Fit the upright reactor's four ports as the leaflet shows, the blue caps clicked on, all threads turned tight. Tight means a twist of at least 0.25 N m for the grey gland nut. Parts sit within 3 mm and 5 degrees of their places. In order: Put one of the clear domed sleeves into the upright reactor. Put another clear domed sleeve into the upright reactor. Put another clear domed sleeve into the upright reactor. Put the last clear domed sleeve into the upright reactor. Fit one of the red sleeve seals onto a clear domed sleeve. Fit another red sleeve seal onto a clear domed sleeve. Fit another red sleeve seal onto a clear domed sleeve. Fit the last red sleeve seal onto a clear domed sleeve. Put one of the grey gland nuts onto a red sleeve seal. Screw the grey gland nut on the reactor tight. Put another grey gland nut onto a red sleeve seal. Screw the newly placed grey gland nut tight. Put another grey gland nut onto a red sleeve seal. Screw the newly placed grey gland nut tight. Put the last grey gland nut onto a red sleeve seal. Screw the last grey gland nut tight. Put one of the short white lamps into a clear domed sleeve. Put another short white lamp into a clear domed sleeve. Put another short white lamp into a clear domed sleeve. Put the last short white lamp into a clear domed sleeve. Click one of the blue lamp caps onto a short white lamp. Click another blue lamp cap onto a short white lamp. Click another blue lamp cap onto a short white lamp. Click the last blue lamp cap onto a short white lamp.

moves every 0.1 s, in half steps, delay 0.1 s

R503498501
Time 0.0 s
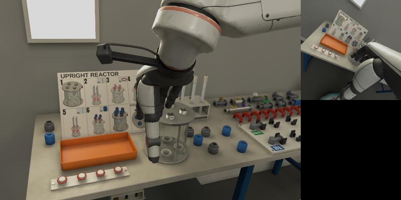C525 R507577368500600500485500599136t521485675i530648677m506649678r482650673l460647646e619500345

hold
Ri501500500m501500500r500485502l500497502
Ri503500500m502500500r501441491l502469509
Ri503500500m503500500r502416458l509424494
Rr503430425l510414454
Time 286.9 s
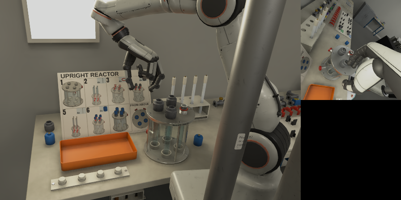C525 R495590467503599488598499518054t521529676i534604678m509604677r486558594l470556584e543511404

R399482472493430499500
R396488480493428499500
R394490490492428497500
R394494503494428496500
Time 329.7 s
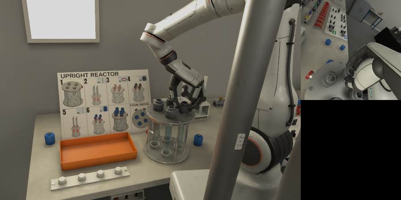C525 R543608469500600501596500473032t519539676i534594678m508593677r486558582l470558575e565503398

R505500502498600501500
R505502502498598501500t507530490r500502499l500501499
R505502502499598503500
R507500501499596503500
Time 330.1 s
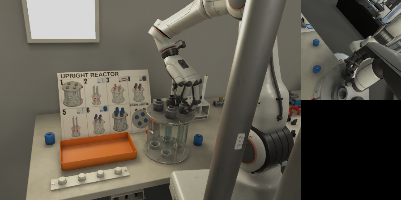C525 R543608469501600500560500420032t519539676i534594678m508592677r486559580l469559573e564506407

R507500501501598502500
R507500501501596502500
R508500498499564503500
R508500498500526504500
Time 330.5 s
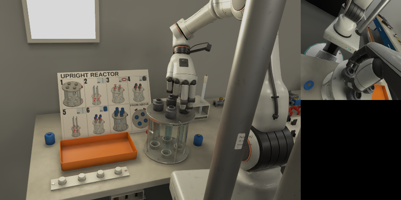C525 R543608469501600500491500400032t520540676i534594678m508593677r486560580l469560572e569506411

hold
hold
R505500497502500499500t504518496i498490498m501493498
R505500497502502499500t501503500i500498500m500499500
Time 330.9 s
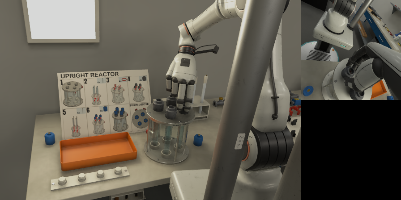C525 R543608469500600499479499402032t520540676i534594678m508593677r486560580l469560572e570506410

Rt500499500i500501500m500501500
R506502499501502502500t500499500i500502500m500502500
R504502500501504502500t501499500i500502500m500502500
R504498500501500502500t501499500i500503500m500502500
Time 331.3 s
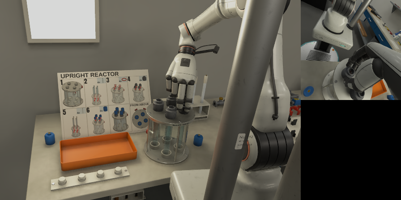C525 R543608469500600500477500403037t519537676i534596678m508595677r486560580l469560572e570506410

R504486498500486500500t501496500i500504500m500504500
R503476496500466500500t500497500
R501482497500434500500
R499494498500406500500t501499500r500499502l501497504
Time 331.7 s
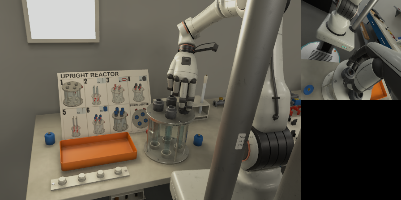C525 R544605469499600500496500400044t520534676i534600678m508599677r486560580l469560572e568506410

R497500499499396498500m501500501r500497509l500498504
R499498498501394497500r500499507l501497508
R499498498501392497500m501500500r500499504l501499505
R501498497499394498500r500500503
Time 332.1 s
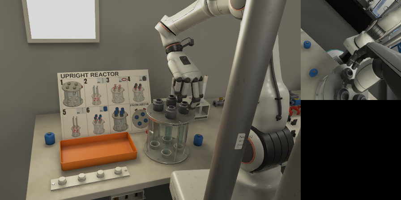C525 R544605469499600500561501420045t521533676i534600678m508600678r486558587l469557577e565505406

R501498497499394498500m500501500l500500502
R501498497502394499500r500500503l500500502
R501498497502392499500r500500503l500500502
R501496497502394499500r500500503l501500502
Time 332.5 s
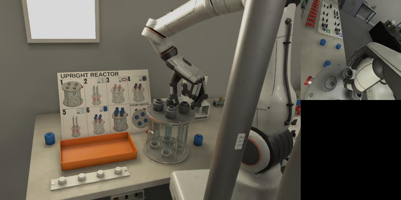C525 R544605469499600500600501499046t521533676i534600678m509600678r486558590l469556582e572501387

R502496499502392499500l501500502
R501498497502392499500r500499502
R501498497501396502500
R503498496501402502500
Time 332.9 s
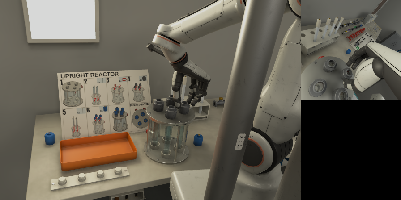C525 R544605469500600499575500566046t521533676i534600678m509600678r486558593l470556584e585501372

R504508498503422501500
R502520499504448503500t501502500i500496500m500498500
R500516500504476503500t501504500i500494500m500495500
Rt501504500i500494500
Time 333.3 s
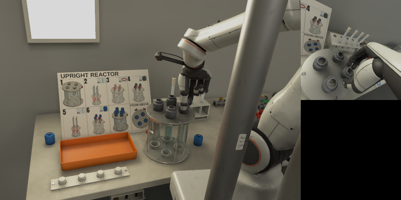C525 R544608468500600499524501597043t521534676i534598678m509599678r486557594l470556584e594505356

R500500500501502502500t500504500i500493499m500495500
R502500499500504500500t500503500i500499499m500495500
R502500499500510500500t500499500i500497499m500499500
R500500500500520500500t501512497i498491498m500495498r500501498l500500499
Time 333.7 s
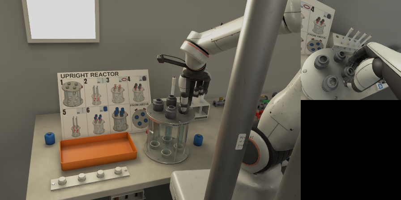C525 R544608468500600500526500597036t521537677i534595678m509594678r486557594l470556584e594505356

R500500500500548500500t502527492i497484496m500488495r500500496l500500496
R500500500500578500500t503534488i497481494m499484493r500500496l501500496
R500500500499592498500t504536488i497479494m499483493r500500496l501501496
R501500502497596499500r500500496l501501497
